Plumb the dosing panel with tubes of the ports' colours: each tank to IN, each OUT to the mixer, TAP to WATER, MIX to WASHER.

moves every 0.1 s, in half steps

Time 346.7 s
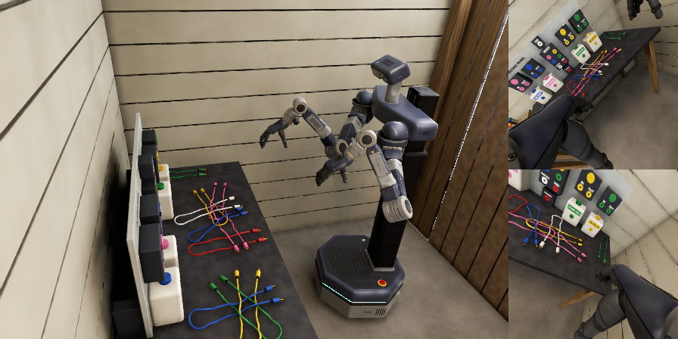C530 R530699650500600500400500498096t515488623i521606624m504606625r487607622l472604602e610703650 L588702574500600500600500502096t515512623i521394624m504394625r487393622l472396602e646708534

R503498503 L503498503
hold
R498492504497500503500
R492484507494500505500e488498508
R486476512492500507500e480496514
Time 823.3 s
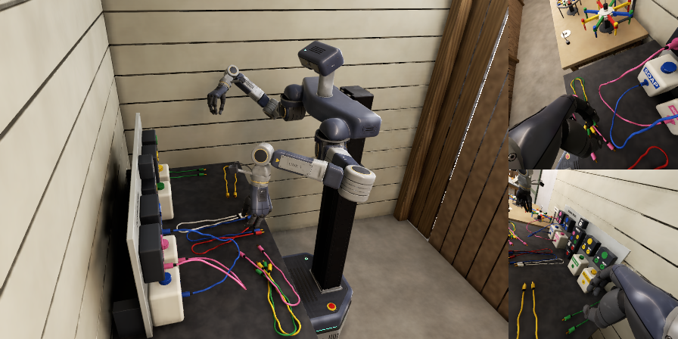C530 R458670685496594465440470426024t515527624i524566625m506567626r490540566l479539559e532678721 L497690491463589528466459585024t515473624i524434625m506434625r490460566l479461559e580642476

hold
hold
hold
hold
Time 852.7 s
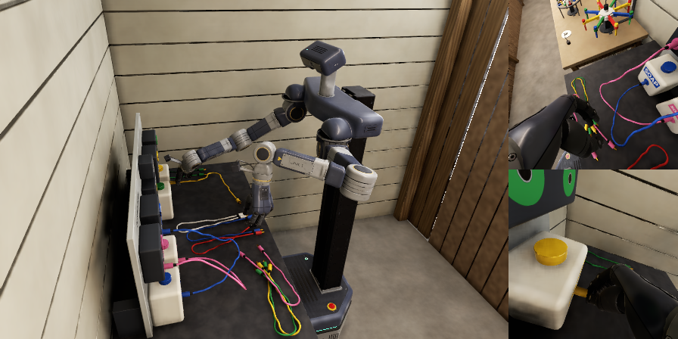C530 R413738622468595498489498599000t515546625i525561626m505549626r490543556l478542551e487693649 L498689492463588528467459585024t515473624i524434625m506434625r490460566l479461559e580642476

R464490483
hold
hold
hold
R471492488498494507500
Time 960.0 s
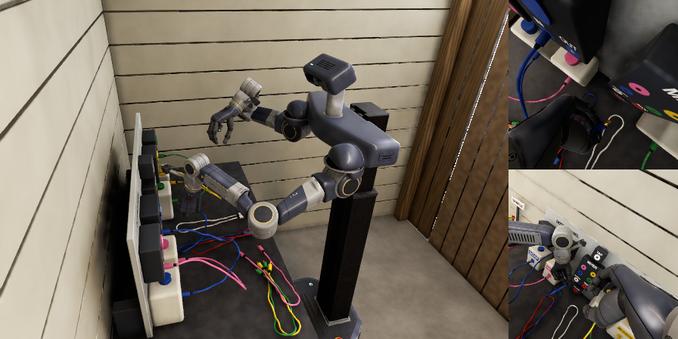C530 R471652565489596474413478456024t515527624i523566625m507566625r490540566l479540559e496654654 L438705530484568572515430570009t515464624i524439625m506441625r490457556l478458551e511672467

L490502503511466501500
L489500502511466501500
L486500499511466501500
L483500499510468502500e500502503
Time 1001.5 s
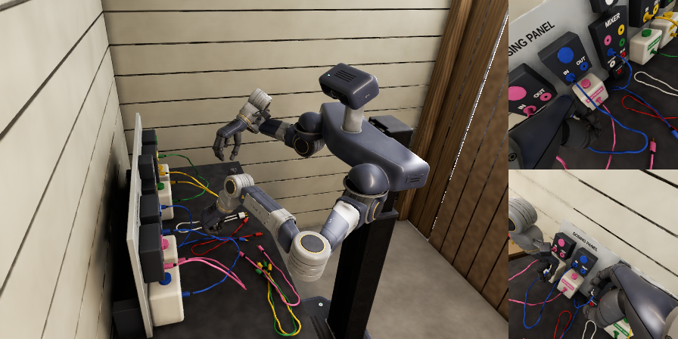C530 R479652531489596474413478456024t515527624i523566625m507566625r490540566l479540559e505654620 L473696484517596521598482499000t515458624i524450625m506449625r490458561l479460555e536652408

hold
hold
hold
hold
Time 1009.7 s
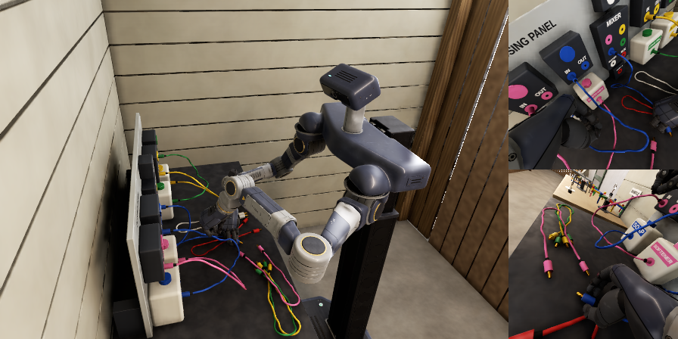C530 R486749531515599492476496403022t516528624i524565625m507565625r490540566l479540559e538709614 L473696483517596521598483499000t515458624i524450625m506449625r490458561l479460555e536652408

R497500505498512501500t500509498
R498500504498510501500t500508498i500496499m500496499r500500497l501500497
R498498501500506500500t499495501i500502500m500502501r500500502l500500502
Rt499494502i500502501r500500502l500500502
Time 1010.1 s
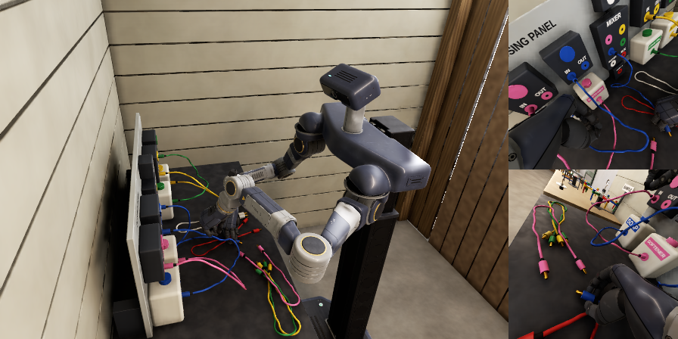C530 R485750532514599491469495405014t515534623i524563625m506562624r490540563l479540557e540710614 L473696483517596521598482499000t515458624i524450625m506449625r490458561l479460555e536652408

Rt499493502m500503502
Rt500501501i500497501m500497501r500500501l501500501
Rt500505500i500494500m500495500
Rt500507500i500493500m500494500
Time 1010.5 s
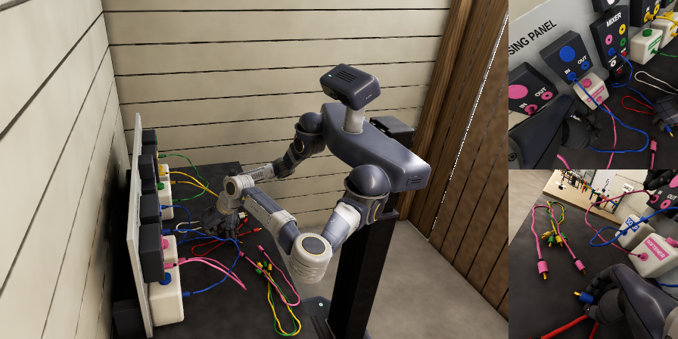C530 R485749532514599491469496405018t515530625i524563626m506563626r490540566l479539559e540710614 L473696483517596521598482499000t515458624i524450625m506449625r490458561l479460555e536652408

Rt500507499i500493499m500494499
Rt500501499i500498499m500495500
Rt501506498i499495498m500498499
Rt501515495i498492497m500495497r500500498l500500499
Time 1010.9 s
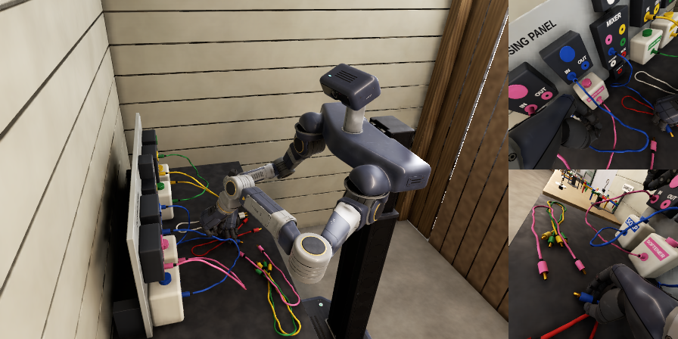C530 R485749532514599491469496405011t515532625i524559626m506557626r490540566l479539559e540710614 L473696483517596521598483499000t515458624i524450625m506449625r490458561l479460555e536652408

Rt502523492i498488496m499492495r500500497l500500497
Rt503525491i497487495m499491495
R503496500i497488496r500500497l501500497
R503490500m500491496r500500497
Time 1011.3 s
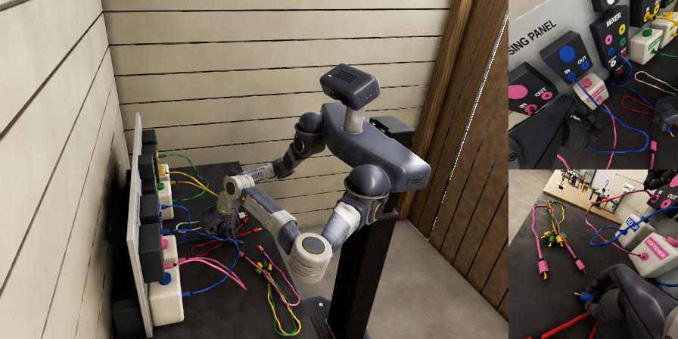C530 R485749532514599491469496405009t514534624i524558626m506557624r490540563l479539556e540710614 L473696483517596521598482499000t515458624i524450625m506449625r490458561l479460555e536652408

R501478502l501501498
R502466499i498487495r500500497l500500498
R502456499
R503450500r500501497l500500498
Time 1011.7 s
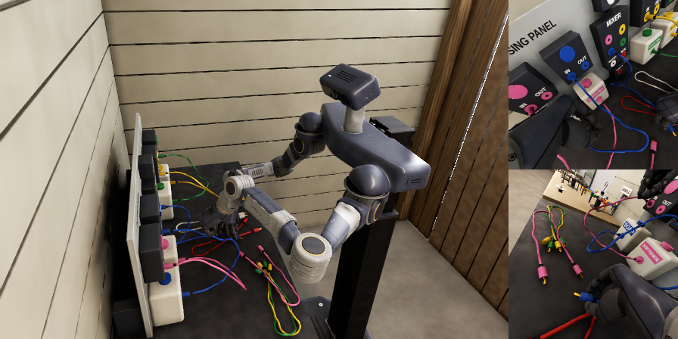C530 R485743532514599491469496405009t514534624i524558626m506557625r490540560l479540554e538708615 L473696483517596521598482499000t515458624i524450625m506449625r490458561l479460555e536652408

R503458500
R503470500
R503484500r499501498l500501499
hold
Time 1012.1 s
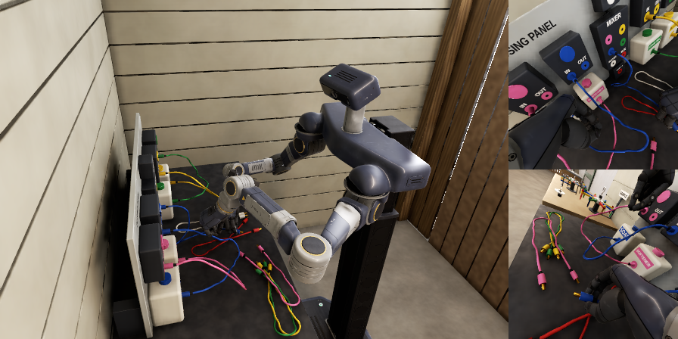C530 R485736532514599491469496405009t514534624i524558626m506557625r490541558l479540553e535706616 L473696483517596521598482499000t515458624i524450625m506449625r490458561l479460555e536652408

hold
R513496500r500502499l500501499e502496506
R526490499
R544484502500502500500
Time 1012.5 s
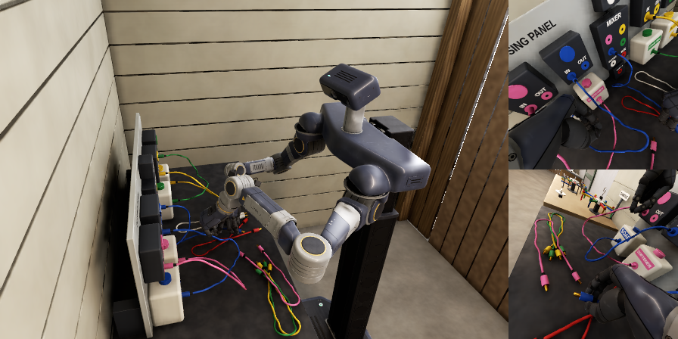C530 R487735532514599491469496405009t514534624i524558626m506557625r490542556l478542551e537706617 L473696483517596521598482499000t515458624i524450625m506449625r490458561l479460555e536652408

R559480502
R569474501500506500500
R572470501500510500500
R571466503500516500500
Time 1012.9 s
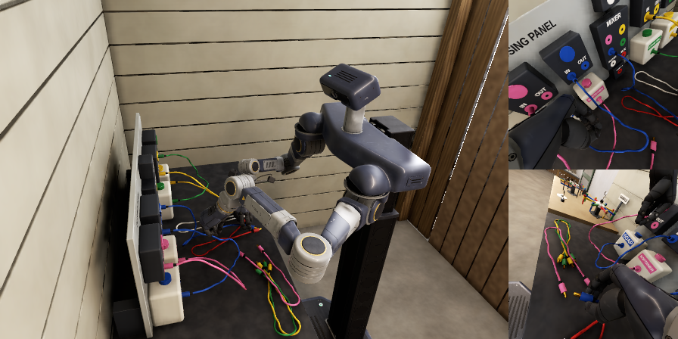C530 R501730532513599490465495407009t514534624i524558626m506557625r490543556l478542551e547707619 L473696483517596521598482499000t515458624i524450625m506449625r490458561l479460555e536652408

R565460502500520500500
R552448503500522500500
R536434506500522500500
R515418505502516499500e443488504
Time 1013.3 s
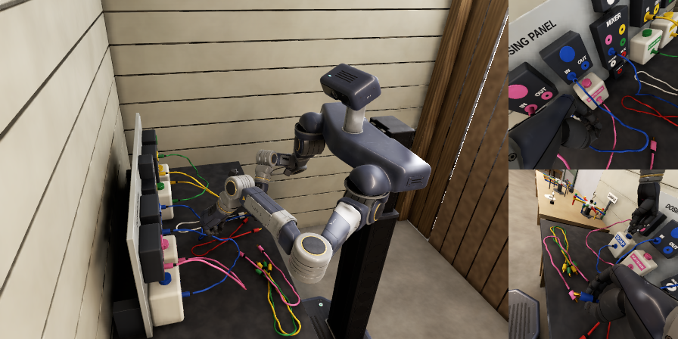C530 R512720533511599488452495413009t514534624i524558626m506557625r490543556l478542551e554707620 L473696483517596521598483499000t515458624i524450625m506449625r490458561l479460555e536652408

R498406507e396468510
R485398505502502499500e374442516
R481394503499504498500e375416514
R480392498500508497500e381398512
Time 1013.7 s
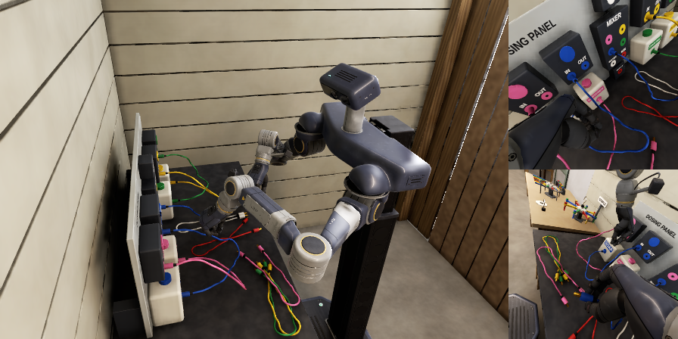C530 R510697535511599488445496416009t514534624i524558626m506557625r490543556l478542551e530695623 L473696483517596521598482499000t515458624i524450625m506449625r490458561l479460555e536652408

R479394494503512497500e389386503
R475398490505520496500e404378493
R473404487505528493500e422376483
R473414484505532490500e441382480
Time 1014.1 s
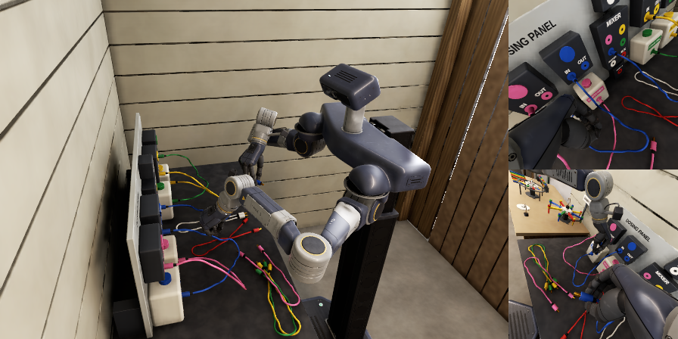C530 R505677534512599489436500424009t514534624i524558626m506557625r490543556l478542551e510669622 L473696483517596521598482499000t515458624i524450625m506449625r490458561l479460555e536652408

R473426481505534490500
R472438479506536492500
R472446479506538492500
R471456478503536492500
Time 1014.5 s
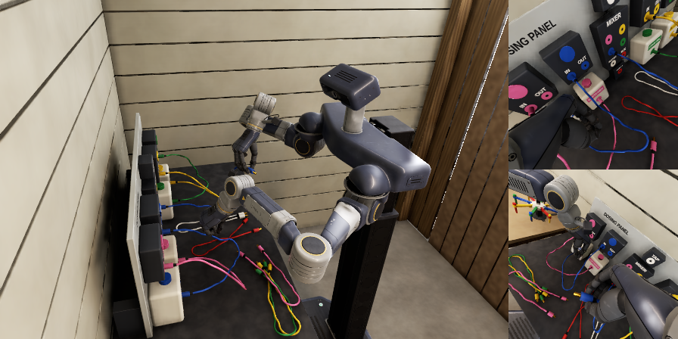C530 R498661529517598490416509447009t514534624i524558626m506557625r490543556l478542551e502647616 L473696483517596521598482499000t515458624i524450625m506449625r490458561l479460555e536652408

R469464476502536490500e468462451
R469472476502536490500e462480440
R468480475502536490500e466486442
R468488475502536490500e478478453
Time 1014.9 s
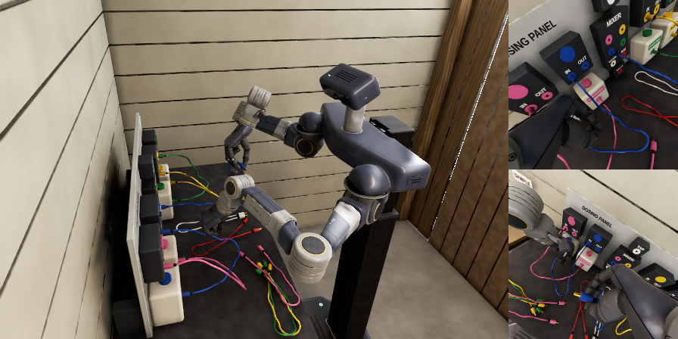C530 R492655524521597487407516468009t514534624i524558626m506557625r490543556l478542551e495641605 L473696483517596521598483499000t515458624i524450625m506449625r490458561l479460555e536652408

R471494475502536490500
R471500475501536492500
R468506475501536492500
R466512476499536490500
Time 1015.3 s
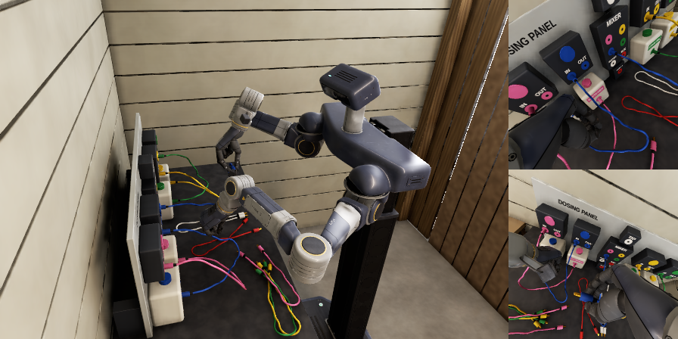C530 R483655518524595481403525498009t514534624i524558626m506557625r490543556l478542551e492636597 L473696483517596521598483499000t515458624i524450625m506449625r490458561l479460555e536652408

R466518476498536491500
R469524476497536490500e496488480
R468526478497536490500e497486481
R469530479496536493500e496490480
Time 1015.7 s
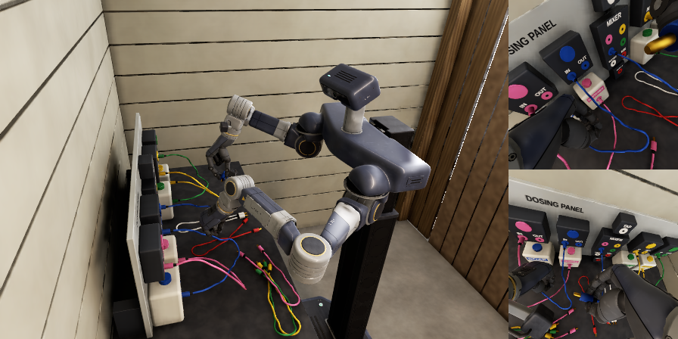C530 R476659513526593473408532521009t514534624i524558626m506557625r490543556l478542551e491633592 L473696483517596521598482499000t515458624i524450625m506449625r490458561l479460555e536652408

R469534479496534493500e497490484
R467536480493534492500e496498483
R467538483493536492500e492512481
R469542485493536492500e489520481
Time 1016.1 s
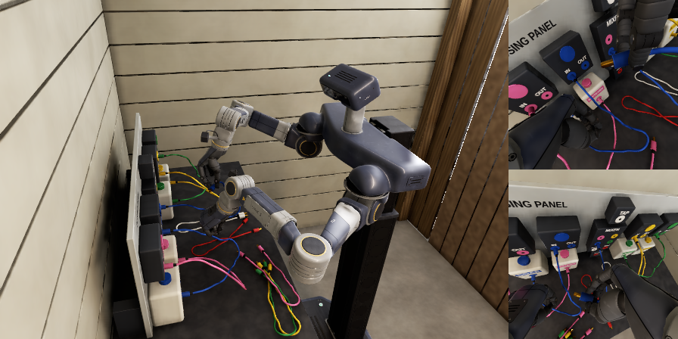C530 R469667507523590463419539543009t514534624i524558626m506557625r490543556l478542551e489633588 L473696483517596521598483499000t515458624i524450625m506449625r490458561l479460555e536652408

R469542485493536492500e489522481
R469544485492536494500e489526481
R471544488492536494500e490528485
R471544491492536494500e491528487
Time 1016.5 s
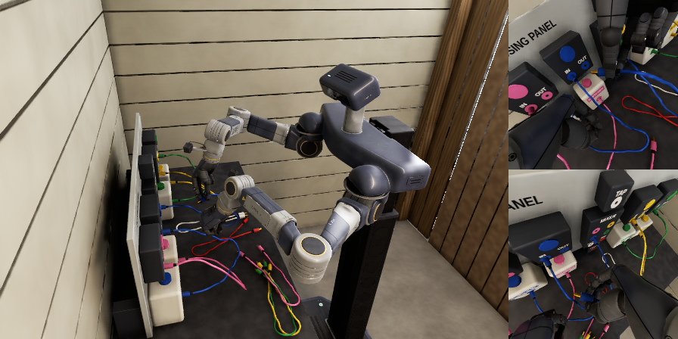C530 R461676504517587453436546561009t514534624i524558626m506557625r490543556l478542551e487639584 L473696483517596521598482499000t515458624i524450625m506449625r490458561l479460555e536652408

R471542491490536495500e492528488
R471540493490536495500e494526490
R472538495490536495500
R472536495490536498500
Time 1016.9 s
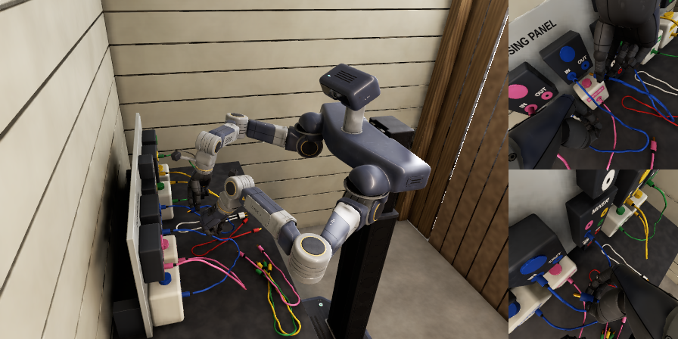C530 R453686501506582444457553573009t514534624i524558626m506557625r490543556l478542551e486644582 L473696483517596521598482499000t515458624i524450625m506449625r490458561l479460555e536652408

R473532497490536498500
R475528498490536498500
R473524499492534499500
R473518502493526501500
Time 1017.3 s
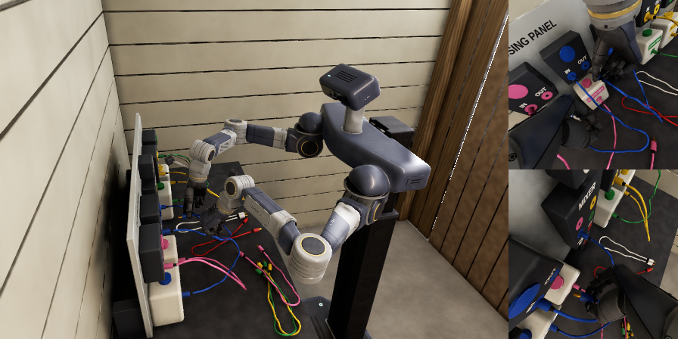C530 R445693500490578438481560578009t514534624i524558626m506557625r490543556l478542551e485650581 L473696483517596521598483499000t515458624i524450625m506449625r490458561l479460555e536652408

R476512502494518500500
R481506503497510500500
R489502502
R496500501
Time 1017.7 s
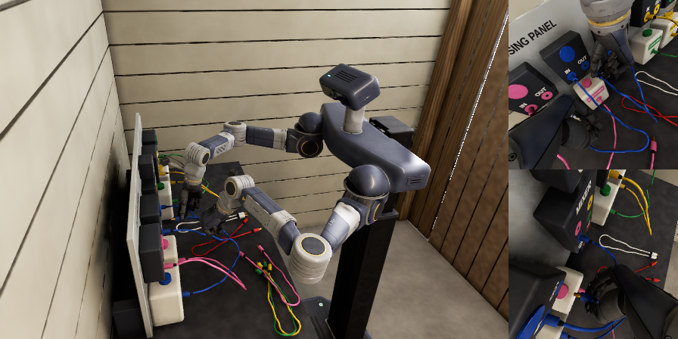C530 R441695500484576437488562578009t514534624i524558626m506557625r490543556l478542551e485651580 L473696483517596521598483499000t515458624i524450625m506449625r490458561l479460555e536652408

hold
hold
R494498500
R487498498
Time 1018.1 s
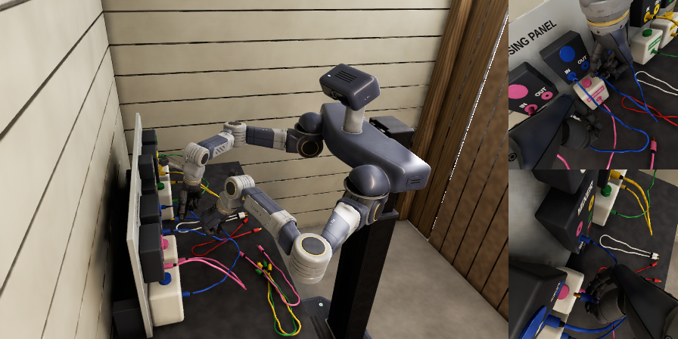C530 R440696500484576437488562578009t514534624i524558626m506557625r490543556l478542551e485651579 L473696483517596521598483499000t515458624i524450625m506449625r490458561l479460555e536652408

R480498496
R475500495
R476500494
R480500496
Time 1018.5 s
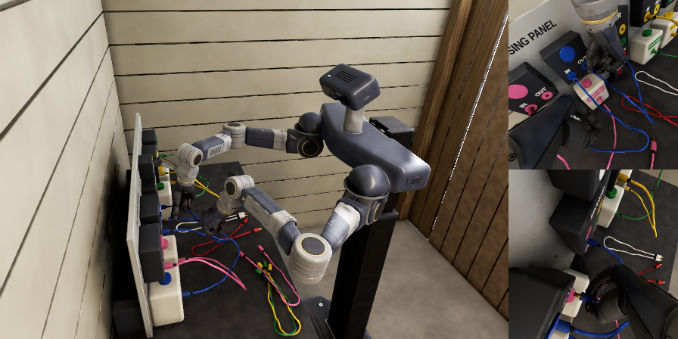C530 R434696499485576437488562578009t514534624i524558626m506557625r490543556l478542551e484652576 L473696483517596521598482499000t515458624i524450625m506449625r490458561l479460555e536652408

R486496496499502498500
R490494498500506494500
R493494495502506493500
R493494492502506493500
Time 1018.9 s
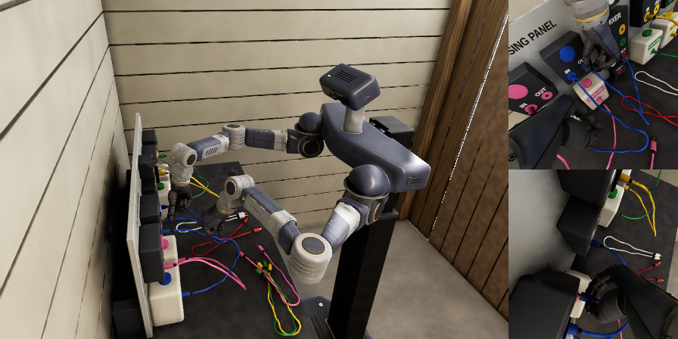C530 R432695498486577438493562578008t514535624i524558626m506557625r490543556l478542551e484651571 L473696483517596521598483499000t515458624i524450625m506449625r490458561l479460555e536652408

R495494497500504494500
R496496498
hold
hold
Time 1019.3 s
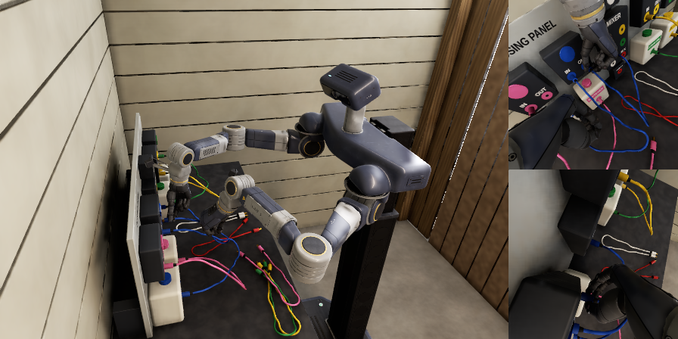C530 R432695498487578438496562579008t514535624i524559626m506557625r490543556l478542551e484651569 L473696483517596521598483499000t515458624i524450625m506449625r490458561l479460555e536652408

hold
hold
R493498498t504527489i497485494m499489494
R487498498m499488494
R486498496t504528488
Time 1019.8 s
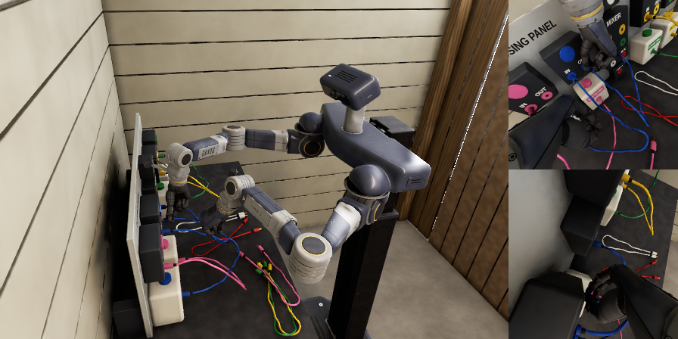C530 R430695498488578439496562579008t513535624i524558626m506558625r490543556l478542551e484651569 L473696483517596521598483499000t515458624i524450625m506449625r490458561l479460555e536652408

R488496495
R489496496500502503500
hold
hold
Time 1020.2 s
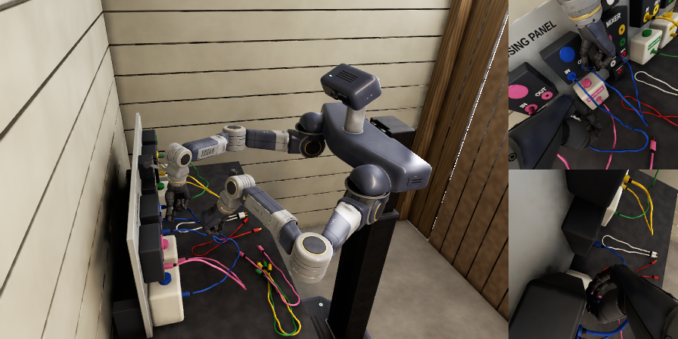C530 R430695498487578439497561579008t512536624i524559626m506558625r490543556l478542551e484651567 L473696483517596521598483499000t515458624i524450625m506449625r490458561l479460555e536652408

hold
hold
hold
hold
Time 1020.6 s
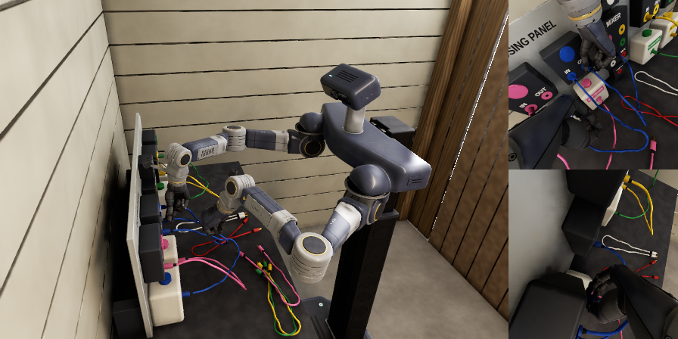C530 R430695498487578439497561579008t512536624i524559626m506558625r490543556l478542551e484651567 L473696483517596521598483499000t515458624i524450625m506449625r490458561l479460555e536652408

R499496498
R506496500498500501500t506528488i497484494m500486494
R506496500t505521492i497488496m500491496r500499502l500499501
Rt503506497i498498498m500499498r500499504l501499503
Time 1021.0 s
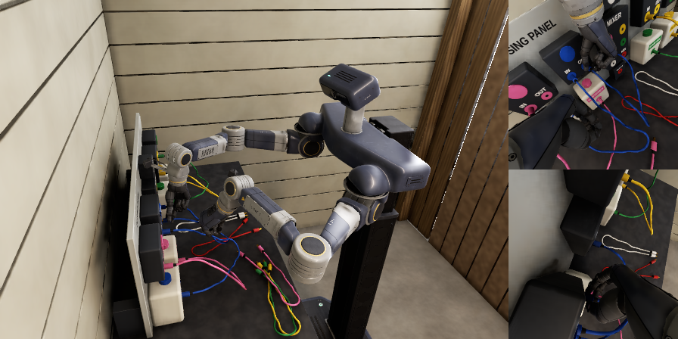C530 R430695498487578439497562579009t513536624i524559626m507558625r490542557l478541552e484651568 L473696483517596521598482499000t515458624i524450625m506449625r490458561l479460555e536652408

Rt502495500i499504499m500505500r500497507l501497506
Rt502494500i500505499m500506500r500498508l501498507
R503498503t502493501i500504500m500505501
Rt500496500
